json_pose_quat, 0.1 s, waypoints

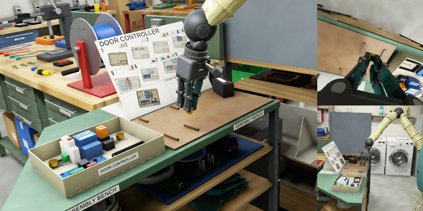R 719 -139 108, 26 4 -96, -2 100 4, 11. Camera -14 570 487, 72 -59 -35, -66 -75 -10
{"arm": {"position": [0.719, -0.139, 0.108], "rotation": [0.133, -0.005, 0.991, 0.022], "gripper": 0.011}}

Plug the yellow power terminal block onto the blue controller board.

{"arm": {"position": [0.724, -0.069, 0.111], "rotation": [0.183, 0.191, 0.961, 0.086], "gripper": 0.000}}
